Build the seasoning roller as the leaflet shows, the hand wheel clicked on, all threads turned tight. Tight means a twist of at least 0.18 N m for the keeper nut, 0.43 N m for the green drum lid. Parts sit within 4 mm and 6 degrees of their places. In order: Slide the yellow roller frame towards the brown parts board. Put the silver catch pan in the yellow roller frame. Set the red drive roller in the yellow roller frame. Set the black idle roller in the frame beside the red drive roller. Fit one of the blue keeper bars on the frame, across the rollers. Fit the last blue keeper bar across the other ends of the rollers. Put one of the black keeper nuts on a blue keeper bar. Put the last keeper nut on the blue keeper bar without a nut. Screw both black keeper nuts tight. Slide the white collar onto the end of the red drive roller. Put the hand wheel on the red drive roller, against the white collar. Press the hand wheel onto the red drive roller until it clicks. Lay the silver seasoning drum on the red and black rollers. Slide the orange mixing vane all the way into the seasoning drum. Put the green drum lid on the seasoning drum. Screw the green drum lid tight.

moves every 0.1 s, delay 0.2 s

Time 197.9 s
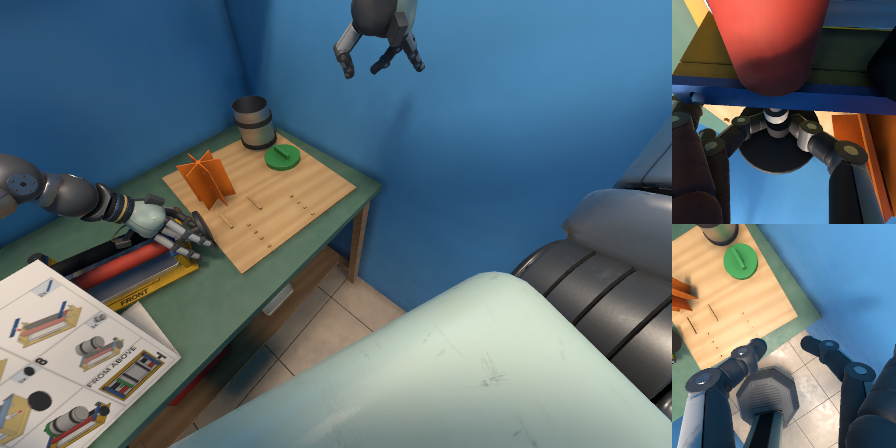C554 R516546376484588544594500533033t500474645i523602629m500524647r477602630e595492316 L412629343546584530445501584015t500512644i523423645m500479646r477422645e372552247 E473554

L496499496t500465476m500554457
hold
hold
hold
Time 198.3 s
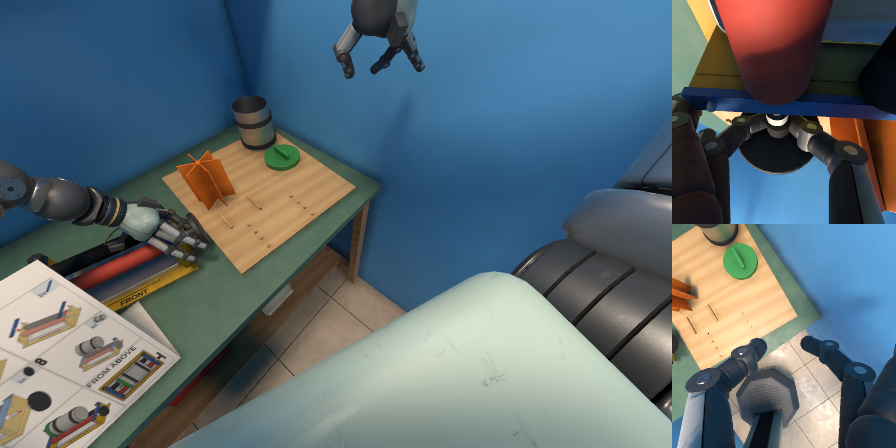C554 R516546376484588544594500533033t500474645i523602629m500524647r477602630e595492316 L410629341546583531445500583015t500512644i523423645m500479646r477422645e370552244 E473554

L502500501
L506500503
L506499503
hold
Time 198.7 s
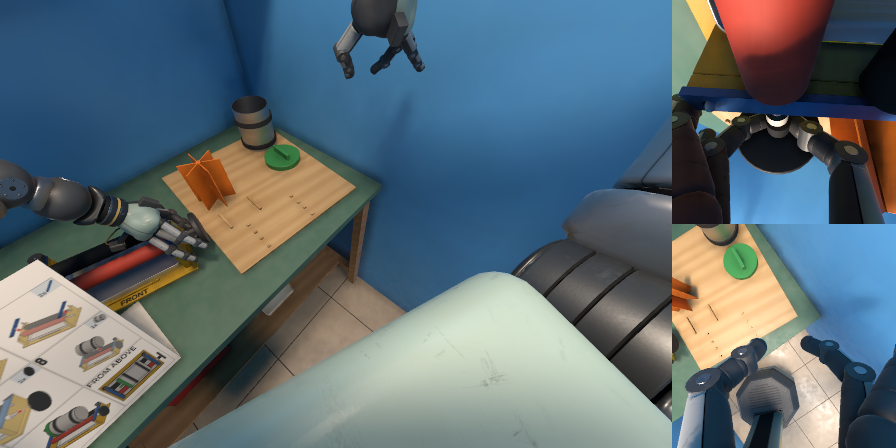C554 R516546376484588545594500533033t500474645i523602629m500524647r477602630e595492316 L410629342546583531444500583015t500512644i523423645m500479646r477422645e371552245 E473554

hold
hold
hold
hold
L501499499
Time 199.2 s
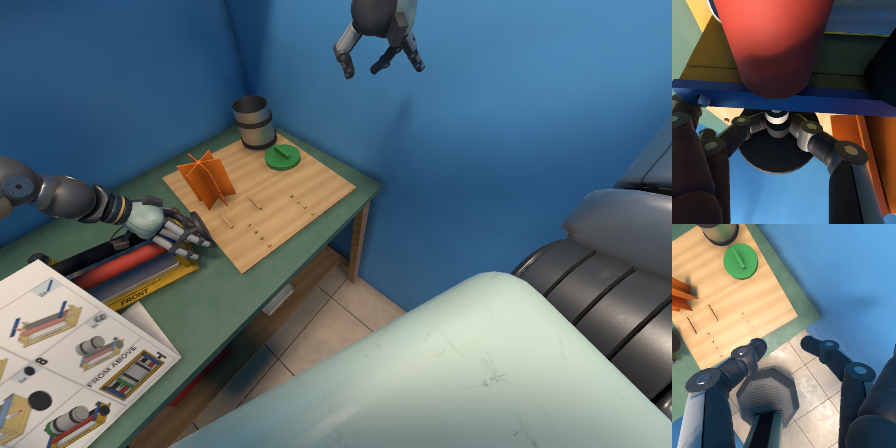C554 R516546376484588545594500533033t500474645i523602629m500524647r477602630e595492316 L411629342546583531444500583015t500512644i523423645m500479646r477422645e371552246 E473554

hold
hold
L501499499
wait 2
L498499497
L495499496500501501500
L494499495
L495498495500500500500
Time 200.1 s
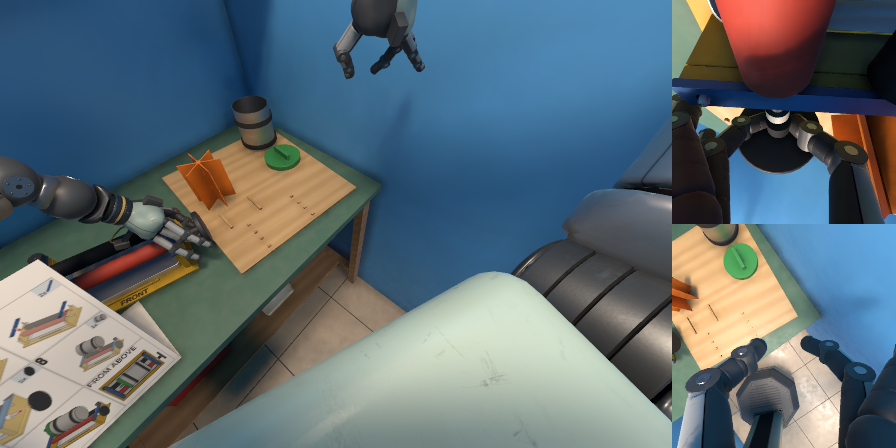C554 R516546376484588544594500533033t500474645i523602629m500524647r477602630e595492316 L411629342546583531445500583015t500512644i523423645m500479646r477422645e371552246 E473554

hold
hold
L500499499
hold
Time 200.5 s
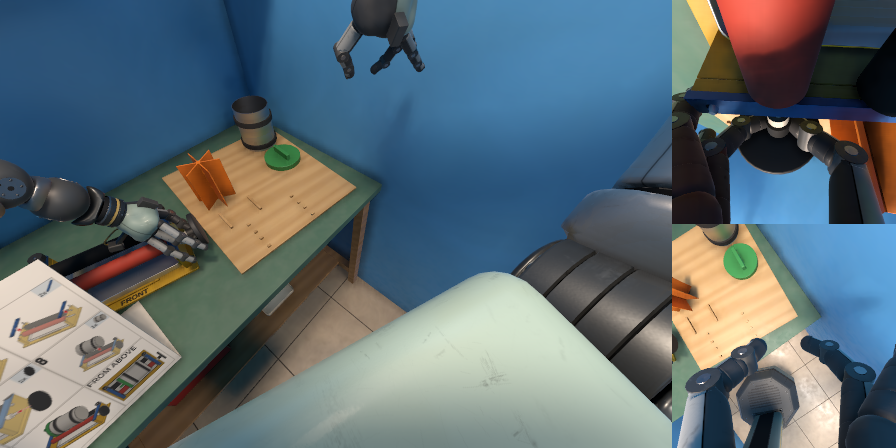C554 R516546376484588545594500533033t500474645i523602629m500524647r477602630e595492316 L409629341545584530445500583015t500512644i523423645m500479646r477422645e370552245 E473554

hold
L498499497
L495499496
L494499495
L496499496
L498498497t500465477m500554456
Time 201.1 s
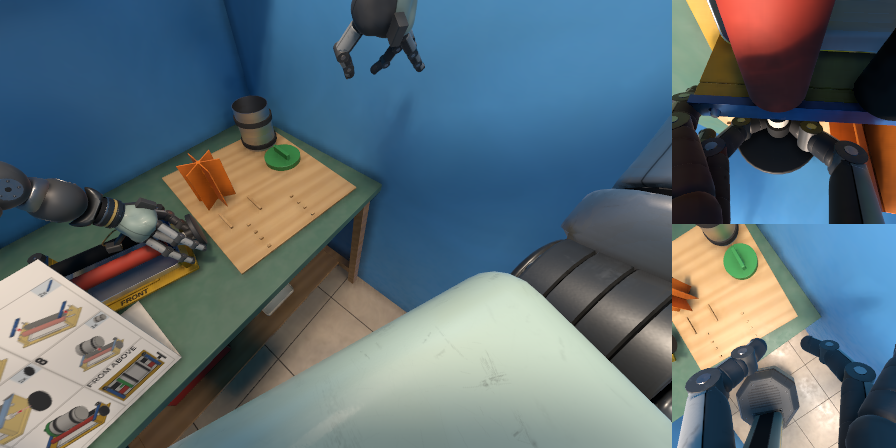C554 R516546376484588544594500533033t500474645i523602629m500524647r477602630e595492316 L409629340545584530445500583015t500512644i523423645m500479646r477422645e370552244 E473554

hold
L500499499
hold
hold
